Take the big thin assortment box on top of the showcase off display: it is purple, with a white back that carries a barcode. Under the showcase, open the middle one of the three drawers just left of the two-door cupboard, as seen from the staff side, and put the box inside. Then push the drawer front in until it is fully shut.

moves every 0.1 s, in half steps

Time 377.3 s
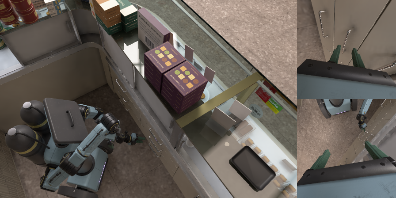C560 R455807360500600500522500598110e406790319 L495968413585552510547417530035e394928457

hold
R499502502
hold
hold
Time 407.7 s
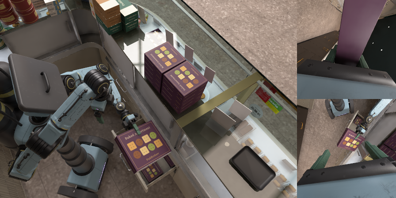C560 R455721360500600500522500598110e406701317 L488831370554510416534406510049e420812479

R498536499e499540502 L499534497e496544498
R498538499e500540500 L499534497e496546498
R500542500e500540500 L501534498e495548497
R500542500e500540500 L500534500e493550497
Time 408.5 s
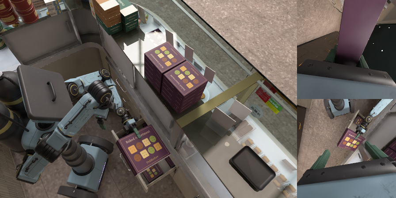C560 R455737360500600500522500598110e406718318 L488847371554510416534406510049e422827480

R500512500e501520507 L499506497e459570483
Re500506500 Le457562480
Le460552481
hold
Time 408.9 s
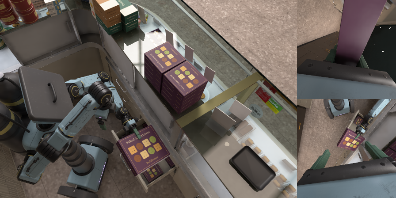C560 R455738360500600500522499598110e406721319 L488849370554511416534407510049e419834479

hold
hold
R498502499 L499498497
R498508499e498504499 L498502499
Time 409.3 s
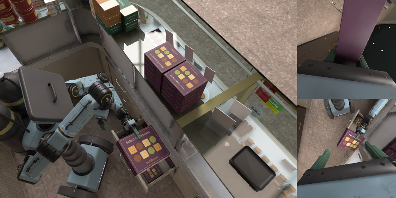C560 R455739360500600500522500598110e406721318 L488848370554510416534406510049e417836478

R500514500e497514501 L498512499e502512501
R500522500e499524502 L500520500e504520502
R500530500e500532500 L500526500e500532500
R498540499e501538498 L500536500e496544498
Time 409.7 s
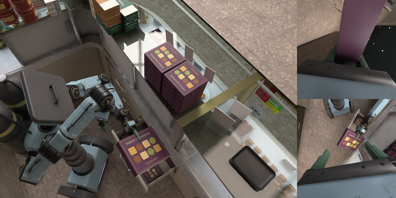C560 R455744360500600500522500598110e405726318 L488854370554510416534406510049e418839478

R497546501e501540494 L500542500e495550497
R499552502e499540488 L500550500e494552495
R500548500e499538493 L500544500e497546496
R498542499e499540497 L501538498e500542500
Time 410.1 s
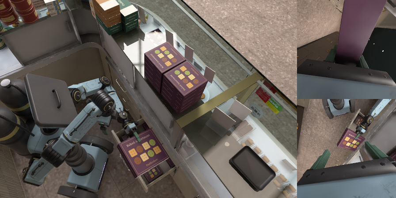C560 R455755360500600500522500598110e405734317 L488865370554510416534406510049e419848478

R498538499e499542502 L501534498e500540500
R500540500e501542503 L498536499e500542500
R500542500e500542500 L500538500e498544499
R499544502e501542498 L501538498e496546498
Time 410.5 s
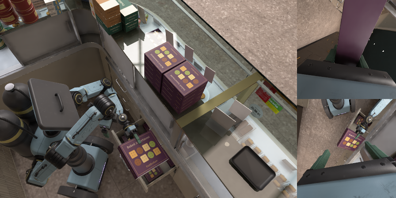C560 R455764360500600500522500598110e405743317 L488874370554510416534406510049e420855479

R498542499e500542500 L499538497e496546498
R498542499e500542500 L499534497e496548498
R500542500e500542500 L499536497e493552497
R500542500e500542500 L500538500e493552497
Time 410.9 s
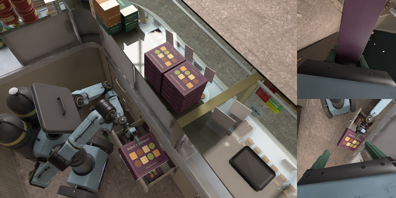C560 R455773360500600500522499598110e405753317 L488883370554510416534406510049e421863479

R500542500e500542500 L500538500e493550497
R497540501e500540500 L499534497e495548497
R497538501e501540503 L499532497e495548497
R500538500e499540502 L499534497e493550497
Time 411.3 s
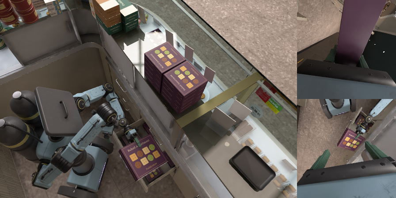C560 R455782360500600500522500598110e405762317 L488892371554510416534406510049e421872480

R500538500e501540503 L499534497e495550497
R500540500e500542500 L499534497e493550497
R500540500e500540500 L499532497e493550497
R498538499e500540500 L499534497e493550497
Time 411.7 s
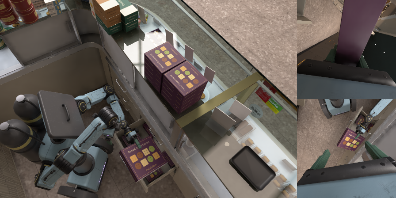C560 R455791360500600500522500598110e405770317 L488901371554510416534406510049e422880480

R498540499e500542500 L499536497e493552497
R500542500e500542500 L499536497e493554497
R500542500e500542500 L499536497e491554496
R499540502e500542500 L499534497e491554496
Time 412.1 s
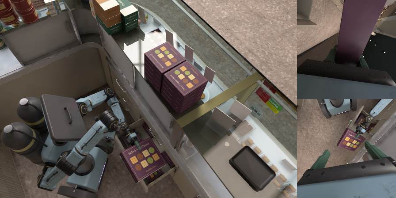C560 R455800360500600500522500598110e405780317 L488910371554510416534406510049e422889480

R497538501e499540502 L499532497e493552497
R500534500e501542507 L499528497e496548498
R500526500e501540512 L499522497e498540499
R500516500e501526507 L499510497e466570484
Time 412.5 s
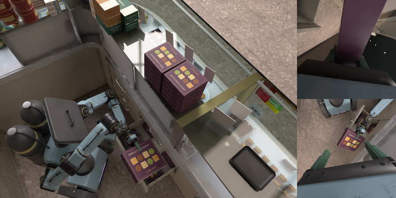C560 R455807360500600500522500598110e406789318 L488917371554511417534406510049e422897480

R498508499e500510500 L499500497e462560482
L497492496e466546484
Le476530489
Le488516492
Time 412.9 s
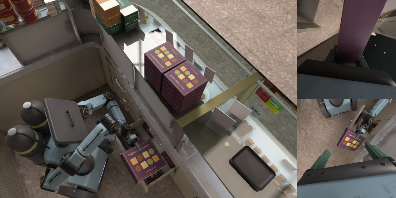C560 R455807360500600500522500598110e406790319 L488917370554510416534406510049e418903478

Le494508495
hold
hold
L507516503498500495500
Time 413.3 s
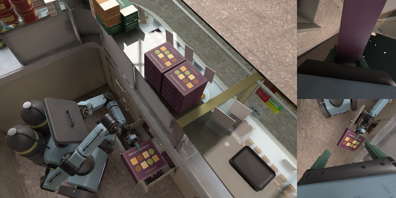C560 R455807360500600500522500598110e406790318 L488917370554510416533406510049e418903478

L518536509499502493500
L524558511500500491500
L524568511
L514578507493498497500
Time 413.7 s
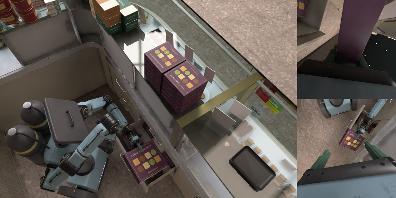C560 R455807360500600500522500598110e406790318 L493931373554508416529405509049e416909474

L509578504486498498500
L506574505485498499500
L514566509487500500500
L519560511491500500500
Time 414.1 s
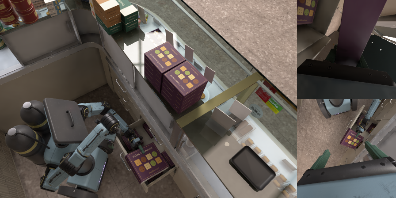C560 R455807360500600500522500598110e406790318 L495947374553500415529406518049e411919465

L523558513492498498500
L526556515495498497500
L530554516497500496500
L534552518501500494500
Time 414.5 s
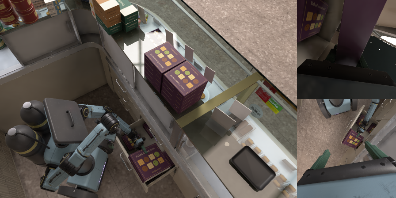C560 R455807360500600500522500598110e406790318 L501960378553499415528406519049e415922456

L533552520506498492500
L531548519512498488500
L526542515517500488500
L519536511519500487500
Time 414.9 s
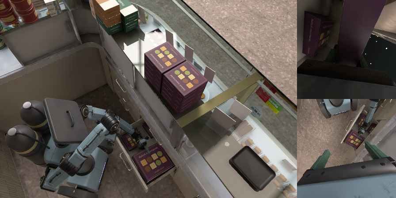C560 R455807360500600500522500598110e406790318 L507971382553505416521403508049e422922447

L514530509519500487500
L508522506516500490500
L504514502512502493500
L502510501511502492500
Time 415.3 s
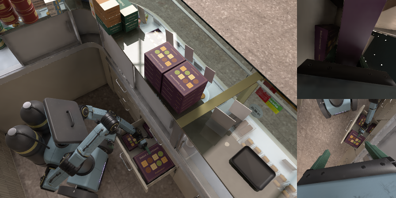C560 R455807360500600500522500598110e406790318 L509976383553514416515401493049e424921445

L503510504511502490500
L501512503509502491500
L502508501508502493500
L500502500
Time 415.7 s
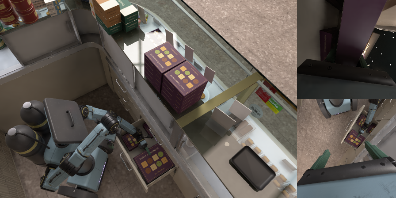C560 R455807360500600500522500598110e406790318 L509979383553519417511402484049e425921445

hold
L500496500
hold
hold
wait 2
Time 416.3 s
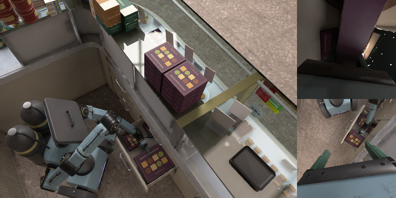C560 R455807360500600500522500598110e406790318 L509979383553519417511402484049e425921445

L498494499
L498492499
hold
hold
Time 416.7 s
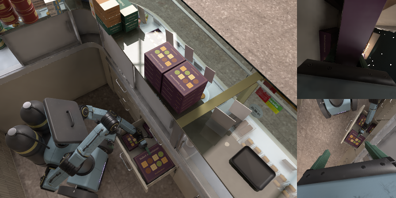C560 R455807360500600500522500598110e406790318 L509979383553519417511402484049e425921445

hold
L500498500500500500540
L500498500500500500540
L500496500498500499540
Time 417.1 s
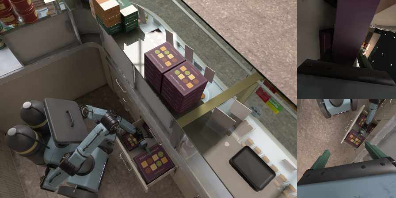C560 R455807360500600500522500598110e406790318 L510978383553520417511402484072e425921446

L498500499498500499540
L497500501500500500530
L499500502500500500500
hold
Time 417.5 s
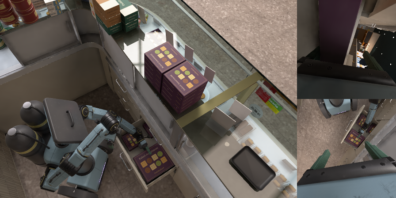C560 R455807360500600500522500598110e406790318 L509978383553519417511402485110e425921445

L500500500
L501504498504500502500
L503512495509500504500
L503518493512500508500
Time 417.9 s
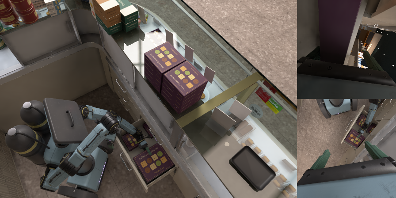C560 R455807360500600500522500598110e406790318 L510980383552523418513403480110e426921445

L506520492512500508500
L506520492514500509500
L504520491514500509500
L506518492512500508500
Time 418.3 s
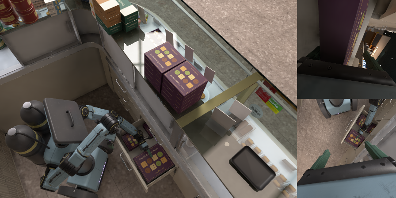C560 R455807360500600500522500598110e406790318 L511985381550534421519406471110e428919444

L503520493512500508500
L499510502512500508500
L487498523
L478488538504500502500
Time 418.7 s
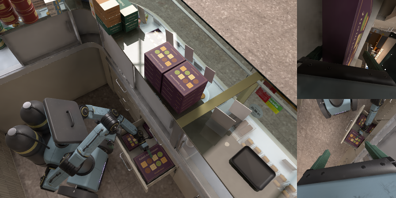C560 R455807360500600500522500598110e406790318 L509986383549541423523409466110e429917447

L472482544504500502500
L473476543504498502500
L474472541
L484454534500492500500
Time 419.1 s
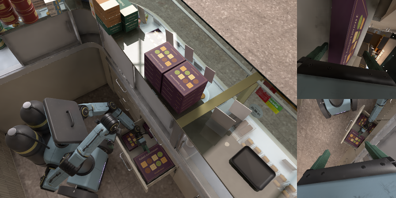C560 R455807360500600500522500598110e406790318 L504980392550543425524410464110e424913462

L501428522498482499500
L510410511496474498500
L512404503495468496500
L511410494494464495500
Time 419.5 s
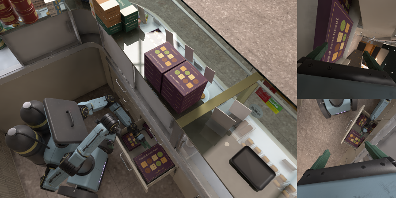C560 R455807360500600500522500598110e406790318 L506961394566540436529408472110e421906474

L510420487494460493500
L510430487494458493500e469534486
L508440488494460493500e473540474
L504452491496468494500e481532474
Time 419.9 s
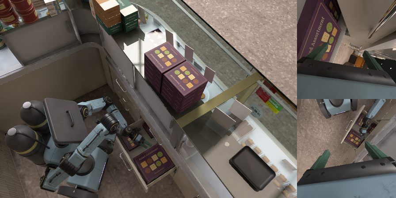C560 R455807360500600500522500598110e406790318 L507946392583535457531406484110e416911472

L503464495498478495500
L502478496497486496500
hold
L503498499500498500500
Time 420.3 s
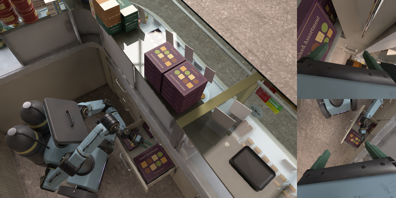C560 R455807360500600500522500598110e406789318 L508942391587533464530406488110e414914469

hold
L500500500
L489500495498498504460
L472500489494496508460
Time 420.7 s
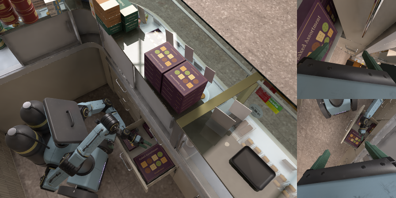C560 R455807360500600500522500598110e406789318 L506942390587534465532406489098e414914469

L452500480489490515460
L434498471483486523460
L417498461480482528460
L402500454476480533460
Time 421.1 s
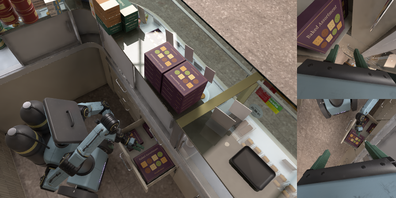C560 R455807360500600500522500598110e406789318 L490942383584545469549413506041e409918466

L395506451475478535460
L393514450478476534466
L395526451478476532500
L401538451480478528500e433538440
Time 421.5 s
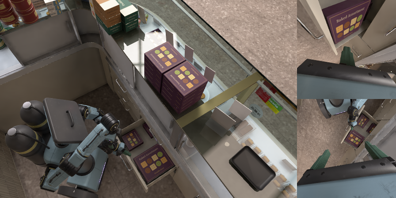C560 R455807360500600500522500598110e406789318 L467946372576559474565430530000e397928454

L412546456484480524500e438528449
L428546466489484519500
L448540475491488514500
L464530483494492508500
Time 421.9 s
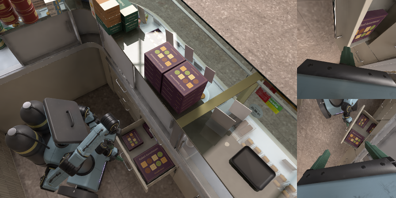C560 R455807360500600500522500598110e406790318 L453955365571567477569442543000e385933445

L478518490
L491508496
hold
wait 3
L502502501
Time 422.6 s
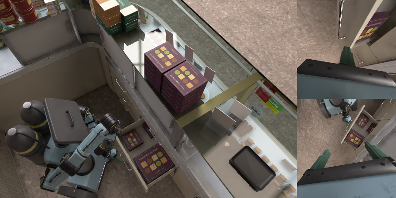C560 R455807360500600500522500598110e406790318 L451957364571567477569443544000e382933444

hold
hold
hold
L508514506
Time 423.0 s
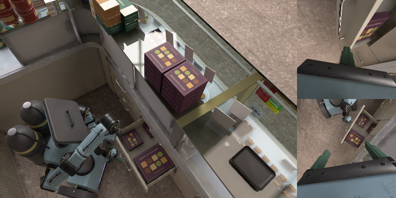C560 R455807360500600500522500598110e406790318 L452958364571567477569443544000e383933444

L517528510
L523536513
L524536516
L524538516
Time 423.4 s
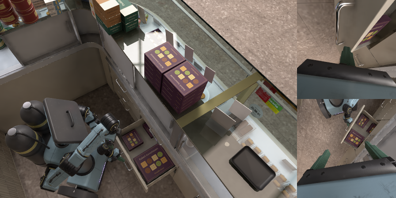C560 R455807360500600500522500598110e406790318 L457965368571567477569443544000e384932446

L524536516
L534528521503498499500
L548520529506496496500
L562512538509496495500
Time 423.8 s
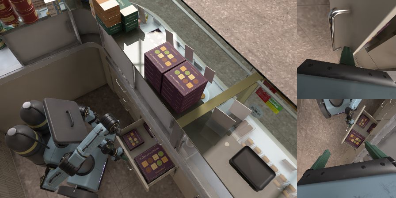C560 R455807360500600500522500598110e406790318 L464970372572566480567440544000e387932448

L582510552512494493500
L586508556515494492500
L586506556515494492500
L584504555513492491500
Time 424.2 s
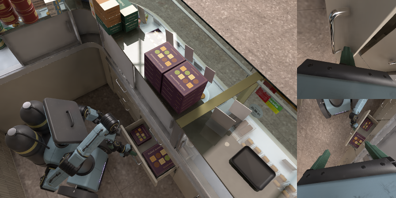C560 R455807360500600500522500598110e406790318 L482971384577563489561432540000e396930450

L584502555513492491500
L584502555515492492500
L586502556516492490500
L584502555514492489500e545488499
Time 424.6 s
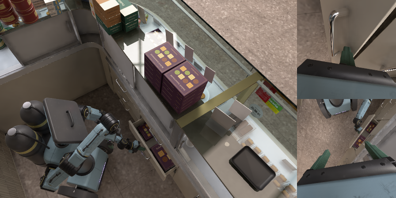C560 R455807360500600500522500598110e406790318 L500972395582558499554424536000e405928450

L582502552513494491500
L578502550513494491500
L573500548512494493500
L559500539510494494500
